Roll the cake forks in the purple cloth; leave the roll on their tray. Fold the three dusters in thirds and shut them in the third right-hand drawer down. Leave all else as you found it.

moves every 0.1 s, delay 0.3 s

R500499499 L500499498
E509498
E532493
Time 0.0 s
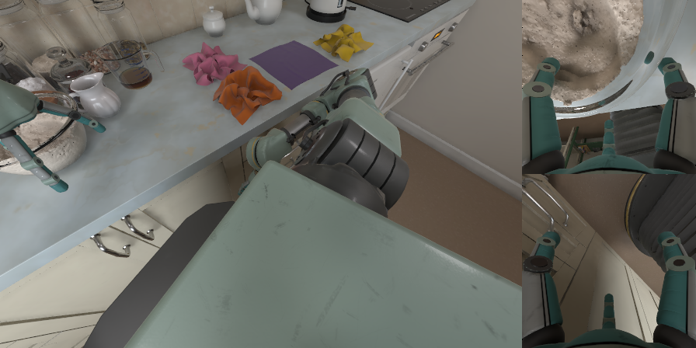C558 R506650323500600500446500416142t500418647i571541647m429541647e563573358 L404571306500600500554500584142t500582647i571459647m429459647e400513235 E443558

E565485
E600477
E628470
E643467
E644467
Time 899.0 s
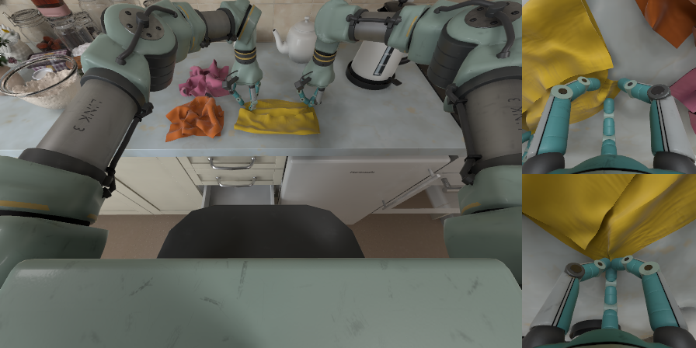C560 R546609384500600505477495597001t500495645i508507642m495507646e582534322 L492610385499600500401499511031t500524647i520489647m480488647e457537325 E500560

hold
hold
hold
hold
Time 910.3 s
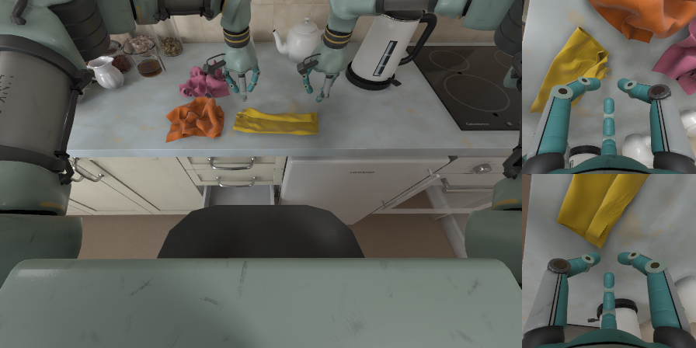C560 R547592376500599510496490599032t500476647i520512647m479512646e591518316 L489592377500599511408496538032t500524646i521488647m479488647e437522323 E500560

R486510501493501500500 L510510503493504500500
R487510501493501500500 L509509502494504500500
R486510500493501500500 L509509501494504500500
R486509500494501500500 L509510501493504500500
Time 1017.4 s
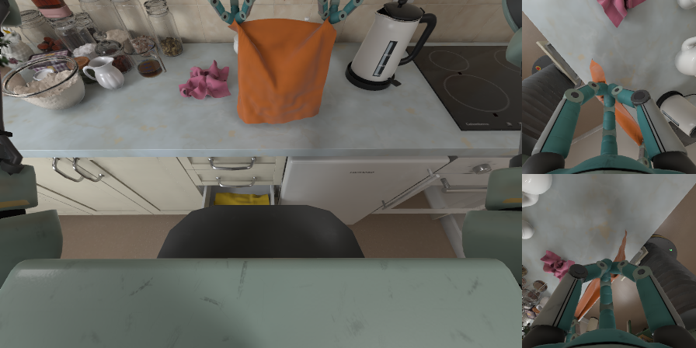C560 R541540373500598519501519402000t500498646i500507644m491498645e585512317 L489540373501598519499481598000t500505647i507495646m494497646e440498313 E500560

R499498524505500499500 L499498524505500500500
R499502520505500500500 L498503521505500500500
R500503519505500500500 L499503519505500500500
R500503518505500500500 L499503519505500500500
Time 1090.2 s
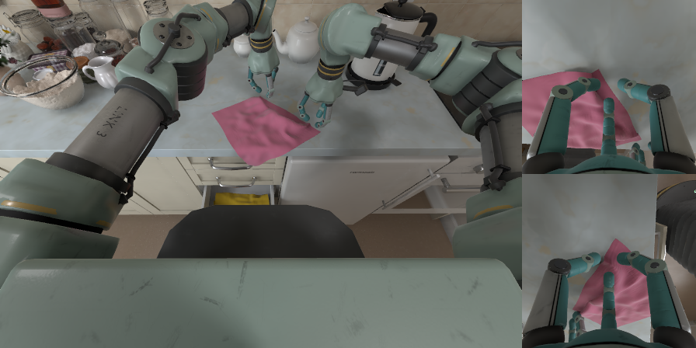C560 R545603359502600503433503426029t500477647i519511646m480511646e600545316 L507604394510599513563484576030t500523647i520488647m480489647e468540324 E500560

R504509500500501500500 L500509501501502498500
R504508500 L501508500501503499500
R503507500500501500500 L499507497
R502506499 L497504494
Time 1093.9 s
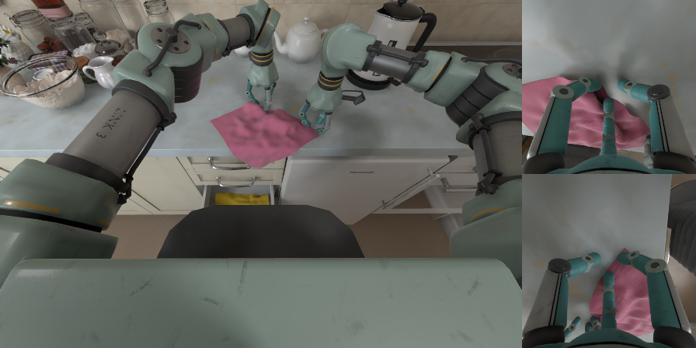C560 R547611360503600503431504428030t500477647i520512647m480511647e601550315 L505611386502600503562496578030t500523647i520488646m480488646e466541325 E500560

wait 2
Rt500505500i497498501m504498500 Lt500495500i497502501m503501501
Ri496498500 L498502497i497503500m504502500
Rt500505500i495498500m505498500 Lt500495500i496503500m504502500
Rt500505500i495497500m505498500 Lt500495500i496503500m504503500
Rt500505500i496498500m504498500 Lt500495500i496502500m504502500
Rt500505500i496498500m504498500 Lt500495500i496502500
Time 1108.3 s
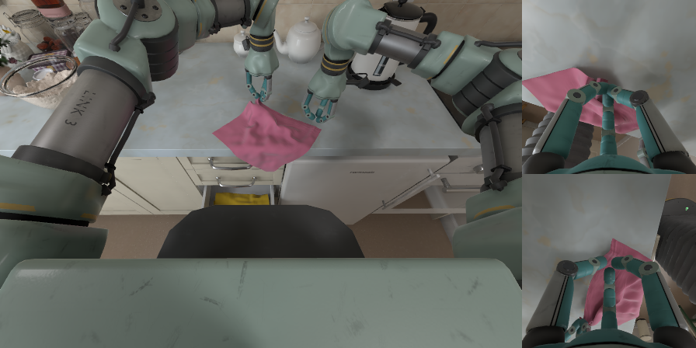C560 R546602360501600500447501415032t500475646i520513646m480513646e600546316 L503599380500600500551500586000t500503647i507497647m494495646e460531324 E500560

R499503500501499500500t500501500i500499500m500499500
R499503500
R499504500502499500500
R500504500502499499500m501499500
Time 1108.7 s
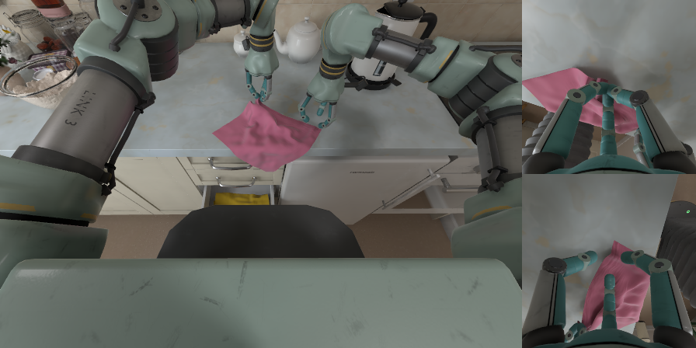C560 R546604361501600501449502414040t500472646i524515647m476515647e600547316 L503599380500600500551500586000t500503647i507497647m494495646e460531324 E500560

R499504499
R499502499t500501500i499499500
R499501499500499500500
hold
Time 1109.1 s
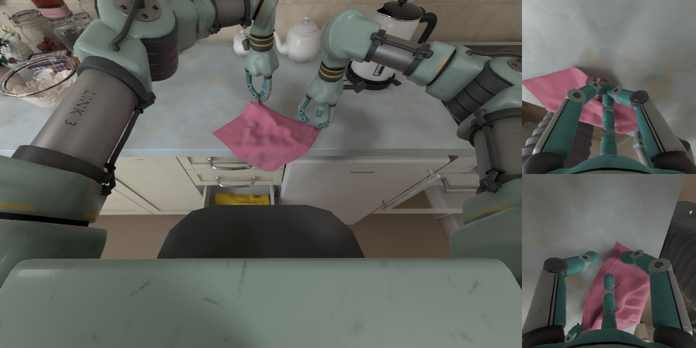C560 R546606361502600503449503414038t500473646i523514647m477514647e600549315 L503599380500600500551500586000t500503647i507497647m494495646e460531324 E500560

hold
hold
R499502498
R499510498
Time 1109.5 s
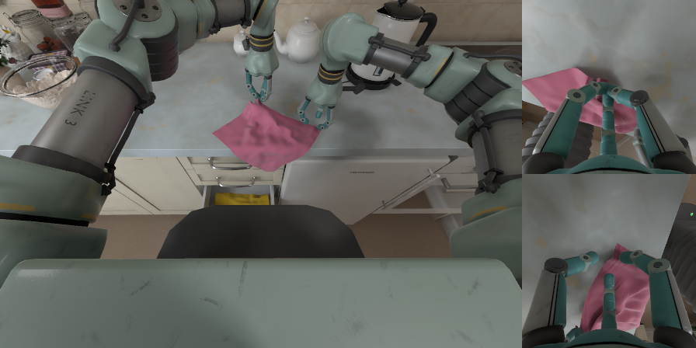C560 R546607361502600503450503413036t500474646i522513647m477513647e600549315 L503599380500600500551500586000t500503647i507497647m494495646e460531324 E500560

R499514498
R499513498
R499507499
R499505498
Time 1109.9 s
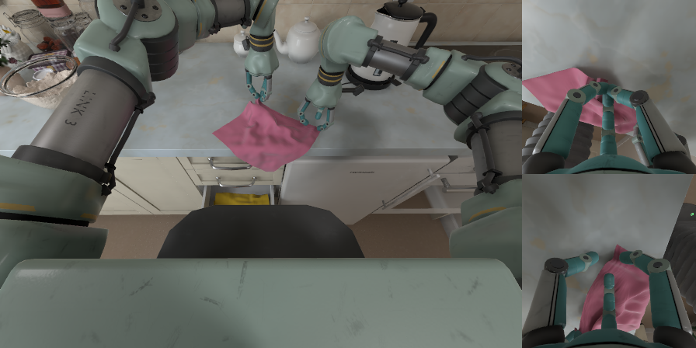C560 R546610361502600503450503413036t500474646i522513647m477513647e601551315 L503599380500600500551500586000t500503647i507497647m494495646e460531324 E500560

R500504499
R500503499
Ri501501501
hold
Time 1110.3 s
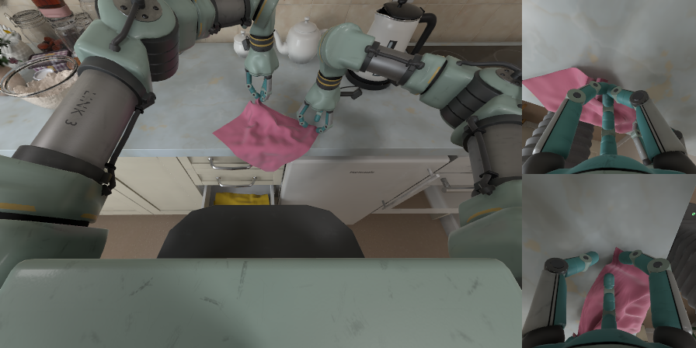C560 R546611361501600503450504413035t500474646i522512646m478513646e601552316 L503599381500600500551500586000t500503647i507497647m494495646e460531325 E500560

hold
Rt500505500i497498500m503498500
R500502498
Rt500505500m503498500
Rt500505500i497499501m503498501
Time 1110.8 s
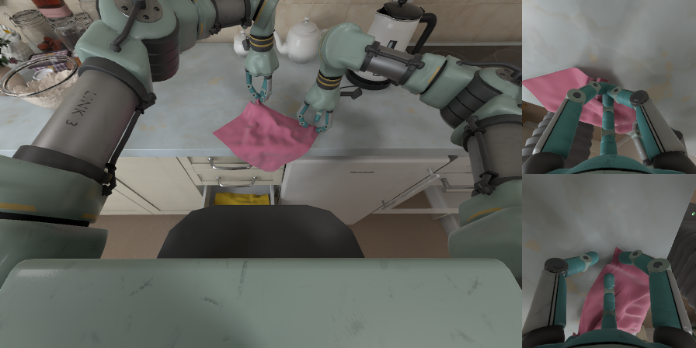C560 R546611361501600503450503413034t500475646i521512646m478513646e601552316 L503599380500600500551500586000t500503647i507497647m494495646e460531325 E500560

R500501499t500504500i498499501
Rt500505500i498499501m503499501
Rt500505500i497499501m503498501
Rt500505500i497498500m504498500
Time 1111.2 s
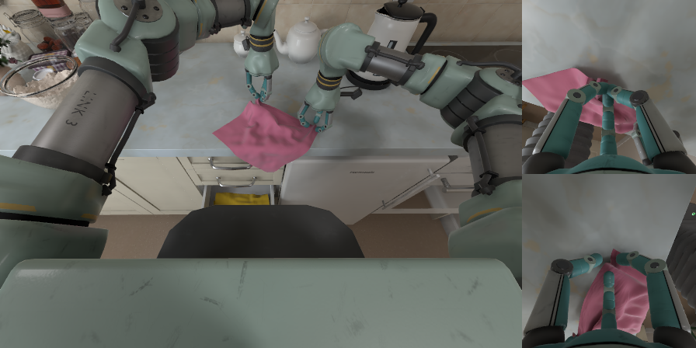C560 R546611361501600503450503413022t500482646i517510646m483510646e601552315 L503599380500600500551500586000t500503647i507497647m494495646e460531325 E500560

Rt500505500i497498500m504498500
Rt500505500i497498500m504498500
Rt500505500i497498501
Rt500505500i497499501m504498501
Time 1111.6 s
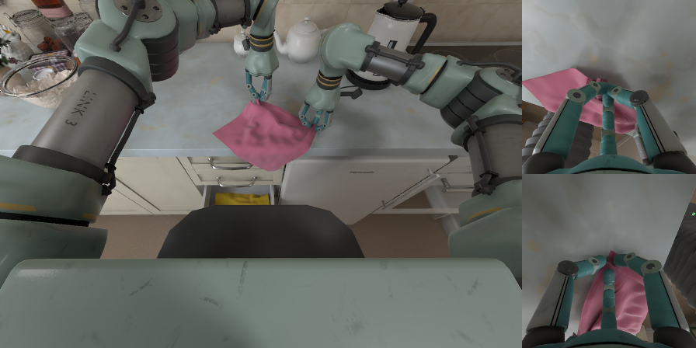C560 R546611361501600503450503413013t500488646i514508646m487507646e601552316 L503599380500600500551500586000t500503647i507497647m494495646e460531325 E500560

Rt500505500i497498501
R500502498t500505500i496498500m504498500
Rt500506500i495497500m505498500
Rt500506499m506497499
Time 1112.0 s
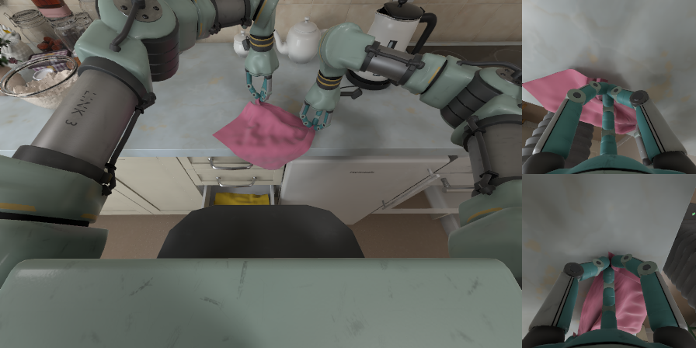C560 R546610361501600503450504413004t500493647i510506647m490505647e601552316 L503599380500600500551500586000t500503647i507497647m494495646e460531325 E500560

Rt500508496i492495496m509496496
Rt500522486i476485482m525487482
R500502499t500532475i464478465m537480465
Rt500534472i462477460m540479459
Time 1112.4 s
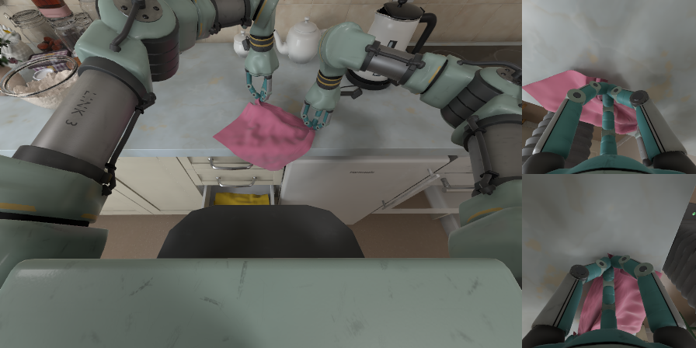C560 R546610361501600503450504413000t500496648i508506647m492504647e601552316 L503599380500600500550500586000t500503647i507497647m494495646e460531325 E500560

R500501498
R500501498i465477462m538478460
R500502497
R500502498
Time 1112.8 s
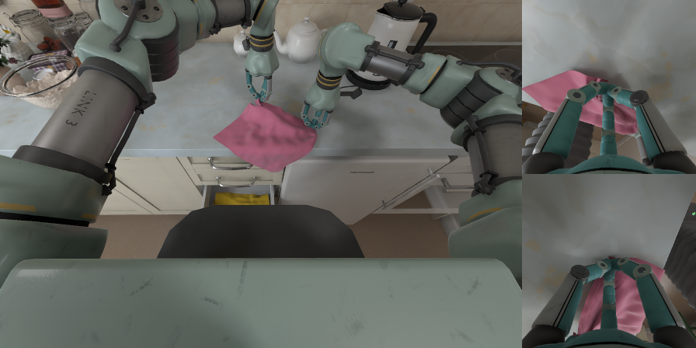C560 R546611361501600503450504413000t500498647i504506645m493504646e600552315 L503599380500600500550500586000t500503647i507497647m494495646e460531324 E500560

hold
hold
hold
hold
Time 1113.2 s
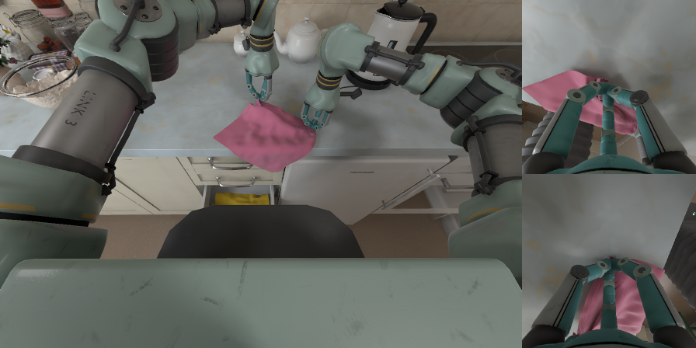C560 R546611361501600503450504413000t500498647i504506645m493504646e600552315 L503599380500600500550500586000t500503647i507497647m494495646e460531324 E500560

R500503498
hold
R500502498
hold
hold
R500503498
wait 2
R500497498
R500495498
R500493498
R500491498
R499488498
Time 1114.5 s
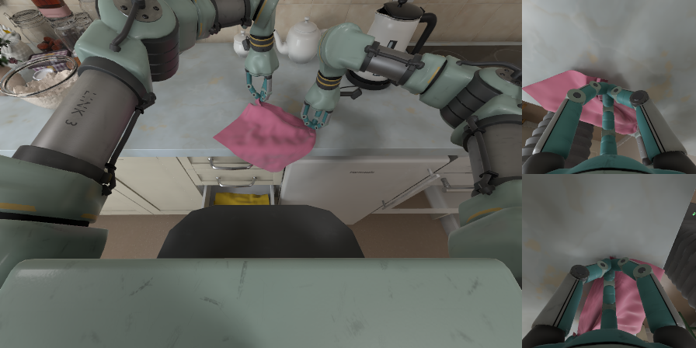C560 R546610361501600503450504413000t500498647i504506645m493504646e600552315 L503599380500600500550500586000t500503647i507497647m494495646e460531324 E500560

R499487499
R499488499
R499488499
R499489499
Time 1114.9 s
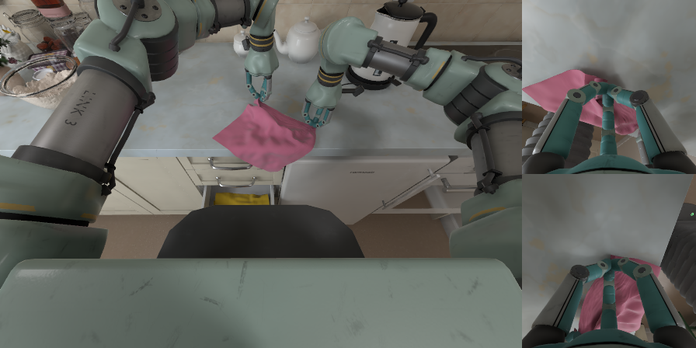C560 R546607361502600503450504413000t500498647i504506645m493504646e601550315 L503599380500600500551500586000t500503647i507497647m494495646e460531324 E500560

R499488499
R499489498
R499489499t500528476i467478466m536480464
R499492499t500522482i473482475m530483473
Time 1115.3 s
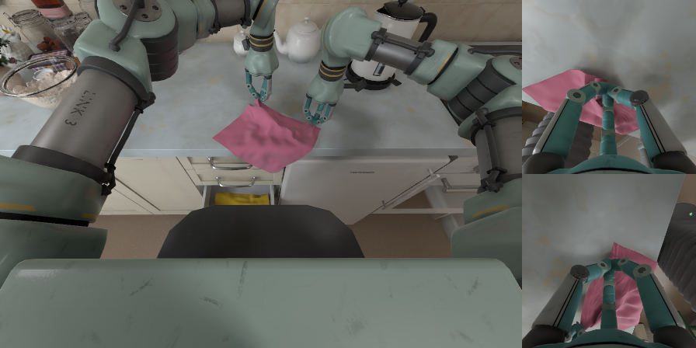C560 R546604361502600503450504413000t500498647i504506645m493504646e601547315 L503599380500600500551500586000t500503647i507497647m494495646e460531324 E500560

R499495499t500516487i479486482m524487481
Rt500510492i487491490m516492489
Rt500504496i495496496m508497495
Rt500501498i500500499m503501498
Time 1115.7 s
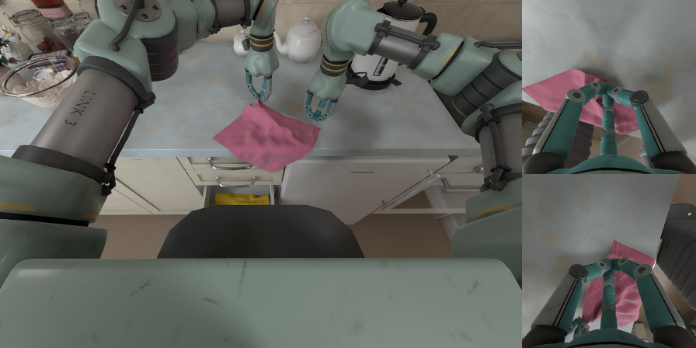C560 R546601361502600503450504413000t500496646i505505645m493503646e601545316 L503599380500600500551500586000t500503647i507497647m494495646e460531324 E500560

hold
Rt500501498
R499499499500499500500t500501499m503501499
R500500500500498500500t500495501i503503501m498503500
R500502500500497500500t500484501i512508501m489508501
R501503501500496499500t500478501i517511502m483511501
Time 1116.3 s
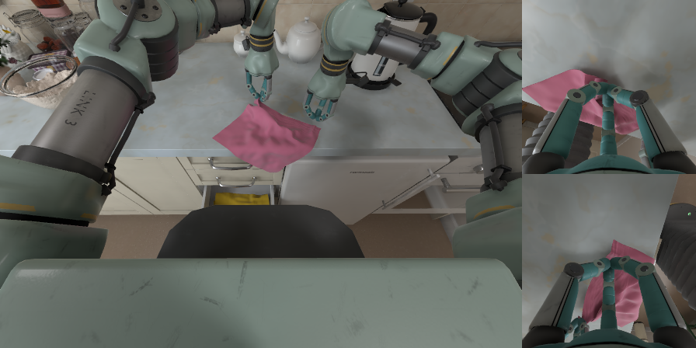C560 R546601361502600503450503413000t500494645i507505645m492504646e601545316 L503599380500600500551500586000t500503647i507497647m494495646e460531324 E500560

R501504501500496499500t500482500i515508501m485509501
R501503502500496500500t500491500m491505500
R500503501500496500500i503501500m497501500
R501503501501496500500i501499500
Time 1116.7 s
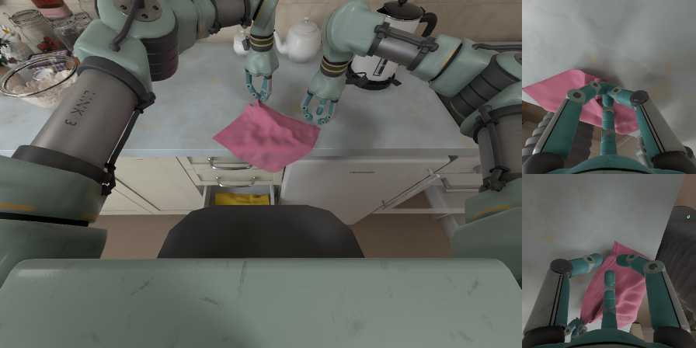C560 R547603362502600503455503411039t500472646i523515647m477515647e600547316 L503599380500600500551500586000t500503647i507497647m494495646e460531324 E500560

R501504501501496500500t500501500i500499500
R501504501500496500500m501499500
R500504501500496500500i499499500
R500503502500496500500
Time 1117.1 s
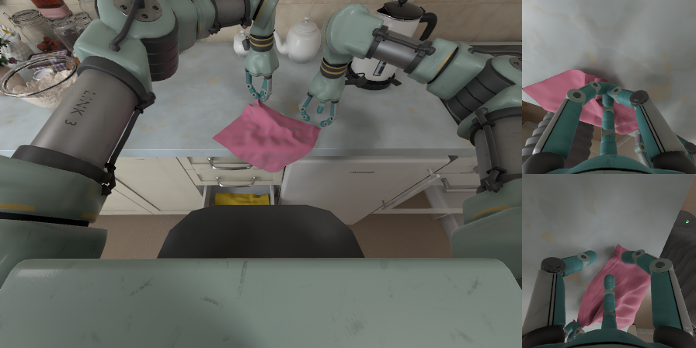C560 R547605362502600503459504409042t500471646i525515647m475515647e601548315 L503599380500600500551500586000t500503647i507497647m494495646e460531324 E500560

R500503501500497500500t500501501i499499500m501499500
R500502501500498500500
Rt500501500
R499499499
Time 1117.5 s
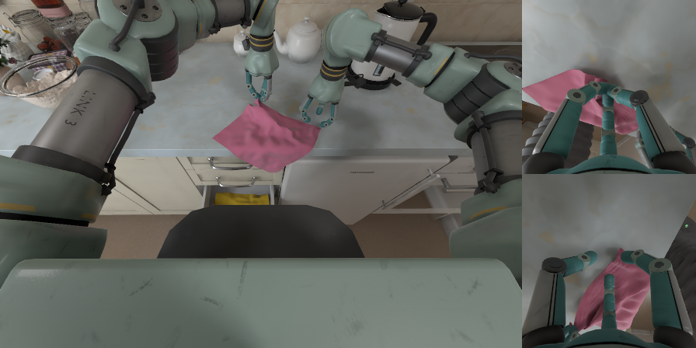C560 R548606363501600503463503407040t500472646i524514647m476514647e600550315 L503599380500600500551500586000t500503647i507497647m494495646e460531324 E500560

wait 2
R499503498
R499511498
R499515498
R499512499
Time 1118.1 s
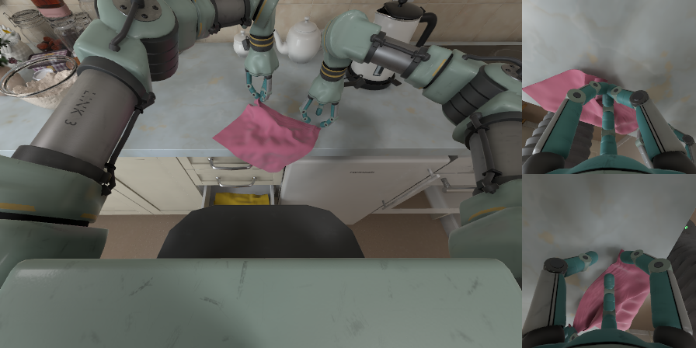C560 R548607364501600503464503407038t500473646i523514647m477514647e600551315 L503599380500600500551500586000t500503647i507497647m494495646e460531324 E500560

R499507499
R500505499
R500504499m499500500
R500503499
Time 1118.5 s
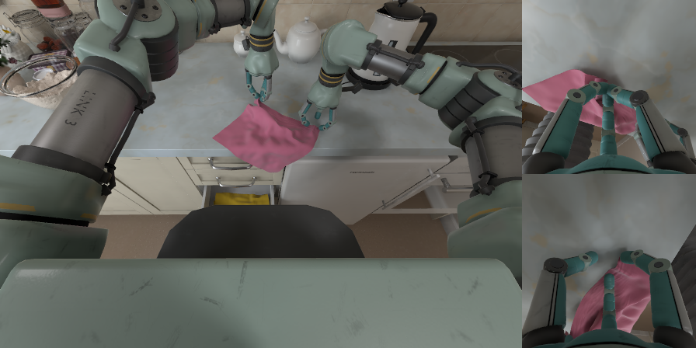C560 R547611364501600503464503407037t500473646i523513646m477514646e600553316 L503599380500600500551500586000t500503647i507497647m494495646e460531325 E500560

hold
Rm499500501
Ri501500501
Rm498500501
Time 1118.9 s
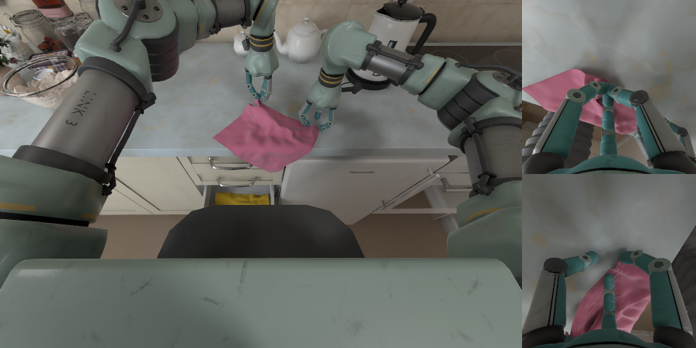C560 R548611364501600503464503407037t500473646i523513646m477513646e600553316 L503599381500600500551500586000t500503647i507497647m494495646e460531325 E500560

hold
Ri502501501
R500502499t500504500i497498501m503498501
hold
Rt500504500i497498500m503498500
Rt500504500i496498500m504498500
Rt500504500i496498500m504498500
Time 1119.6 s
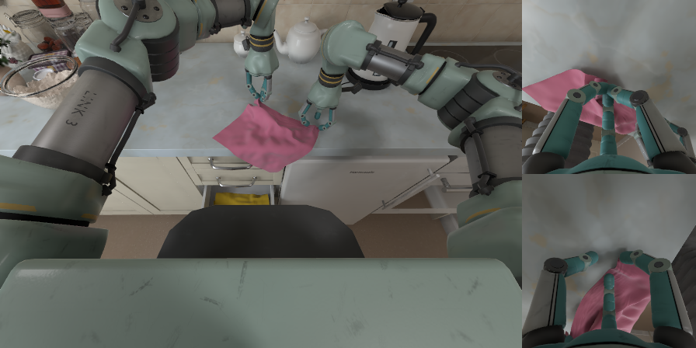C560 R548611364501600503464503407032t500476646i521512646m479512646e600553316 L503599380500600500551500586000t500503647i507497647m494495646e460531325 E500560

Rt500504500
Rt500504500i497498501m503498501
Rt500504500i497498501m503498501
Rt500504500m503498501
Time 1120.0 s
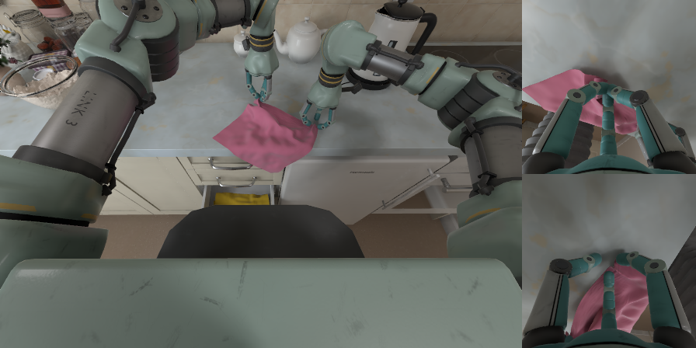C560 R548611364501600503464503407022t500481646i516509646m484509646e600553316 L503599380500600500551500586000t500503647i507497647m494495646e460531325 E500560

R500501499t500504500i497498500m504498500
Rt500504500i497498500m504498500
Rt500504500i497498500m504498500
Rt500504500i497498500m504499500
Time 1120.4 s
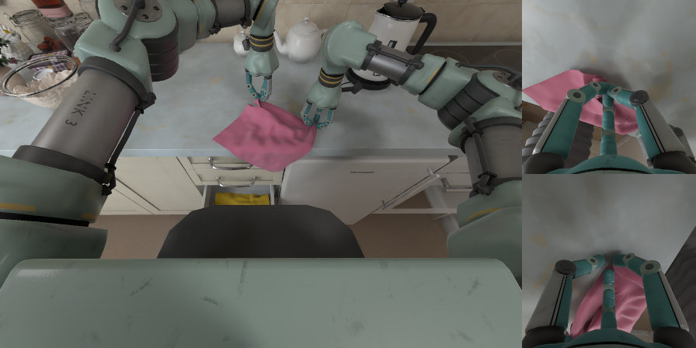C560 R548611364501600503464503407014t500485646i513507646m487507646e600553316 L503599380500600500551500586000t500503647i507497647m494495646e460531325 E500560

Rt500504500i497498500m504499500
Rt500505500i496499500m504499500
Rt500505500i496499500m504498500
Rt500505500i496499500m500501500
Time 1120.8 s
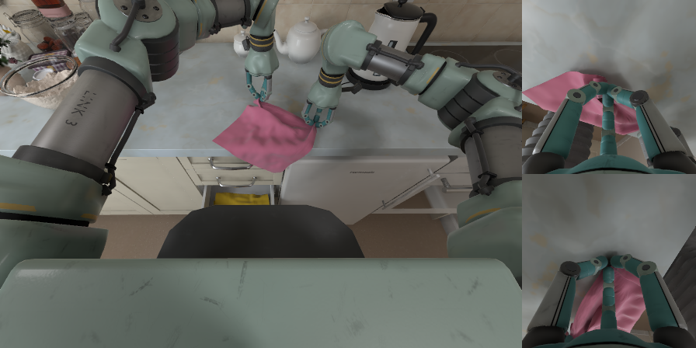C560 R547611364501600503464503407005t500490646i510505646m490505646e600553315 L503599380500600500551500586000t500503647i507497647m494495646e460531324 E500560

Rt500505500i496498500
Rt500506500i495498500
R500503498t500505499i495497500
R499503498500500499500i494496499
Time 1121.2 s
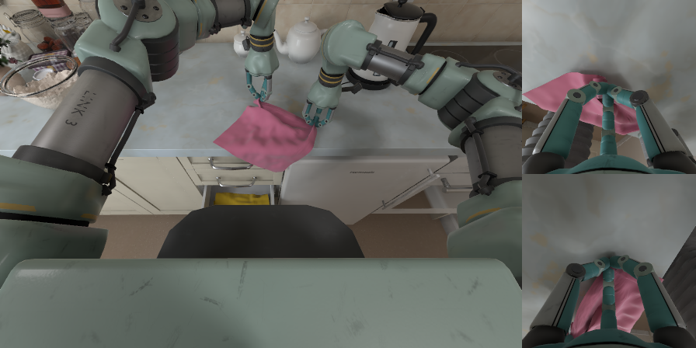C560 R548611364501600503464503407000t500495647i507504647m490505647e600553316 L503599380500600500550500586000t500503647i507497647m494495646e460531325 E500560

R499503498
R499502498t500518490i482489487m517491490
Rt500530479i468481471m531483475
Rt500537469i461477455m539478461
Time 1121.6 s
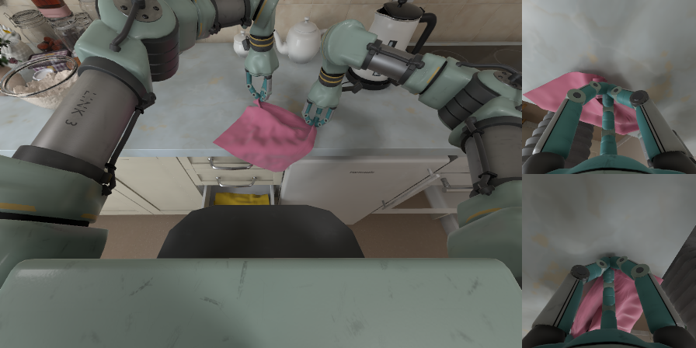C560 R548610364501600504464504407001t500495649i506504648m489506647e600553316 L503599380500600500550500586000t500503647i507497647m494495646e460531325 E500560

Ri461477457
Rt500536470m537479463
Rt500535471
R500502498m536482465
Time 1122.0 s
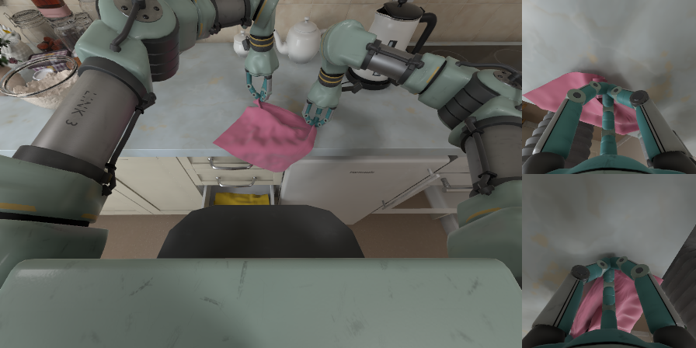C560 R547610364501600503464504407000t500497648i505504647m492503645e600553315 L503599380500600500551500586000t500503647i507497647m494495646e460531324 E500560

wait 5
R500503499
hold
R500502498
hold
hold
hold
hold
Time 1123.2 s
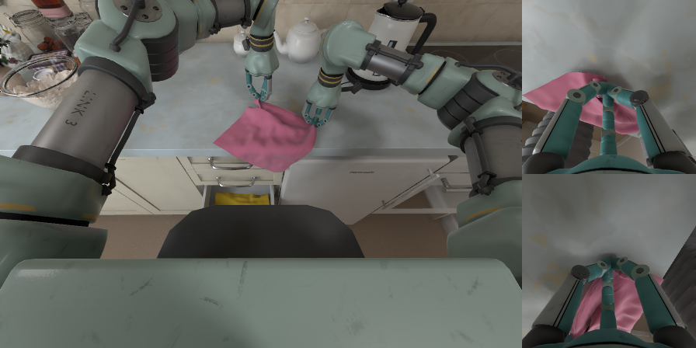C560 R547611364501600504464504407000t500497647i505505647m492502645e600553316 L503599380500600500550500586000t500503647i507497647m494495646e460531324 E500560

hold
R500497499
R500494499
R501491499
R500489498
R500488498
R500487498
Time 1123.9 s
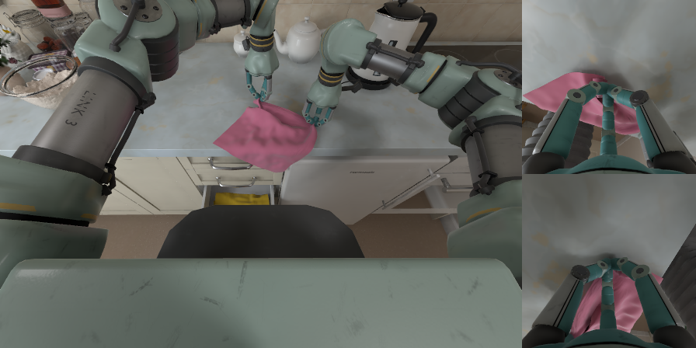C560 R547609364501600503464504407000t500497647i504505647m492501645e600552315 L503599380500600500550500586000t500503647i507497647m494495646e460531324 E500560

R500487499
R499487499
R499488499
R499487499
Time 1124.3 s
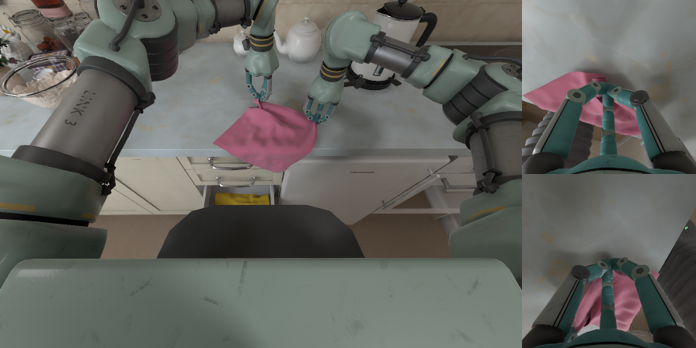C560 R548606363501600503464504407000t500497647i504505647m492501645e600550316 L503599380500600500550500586000t500503647i507497647m494495646e460531324 E500560

R499487498
R499488498
R499491498
hold
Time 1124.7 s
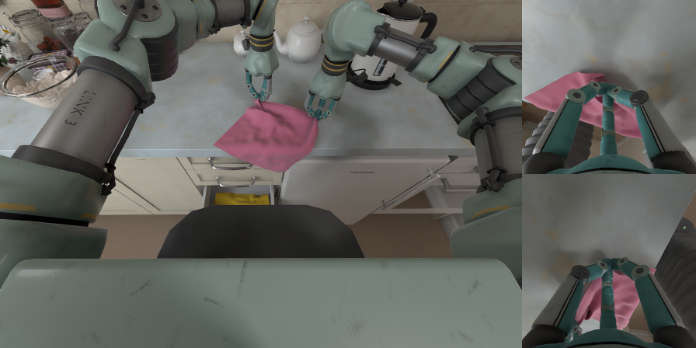C560 R548601363502600503464504407000t500497647i504506647m492501645e600547316 L503599380500600500550500586000t500503647i507497647m494495646e460531324 E500560

hold
hold
hold
hold
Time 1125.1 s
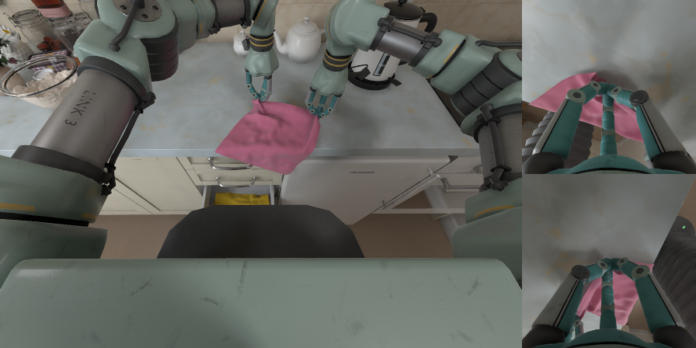C560 R548600363502600503464504407000t500498647i504506647m492501645e600546316 L503599380500600500550500586000t500503647i507497647m494495646e460531324 E500560

hold
hold
hold
R499492498500499500500 L497492496500498500500
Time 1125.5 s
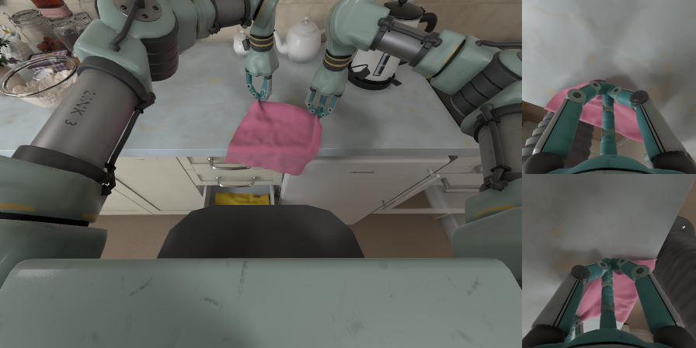C560 R548600363502600503464504407000t500498647i504506647m492501645e600546316 L503599380500600500550500586000t500503647i507497647m494495646e460531324 E500560

R499485497499498500500 L495485493500495499500
R499474496498495501500 L493474489501491499500
R499468494498494501500 L492467486501489500500
R497463493498493501500 L490464481500488500500
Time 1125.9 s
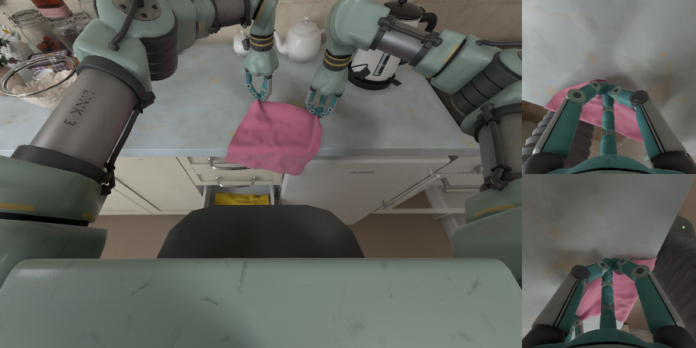C560 R547598363501600503465503407000t500498647i504506647m492501645e600544316 L503597380500600500549500587000t500503647i507497647m494495646e459530324 E500560

R496463491499492500500 L489464478500488500500
R494463489499492500500 L487466476500488500500
R492464488499491500500 L487467475500489500500
R491464487500491500500 L486467475499489500500
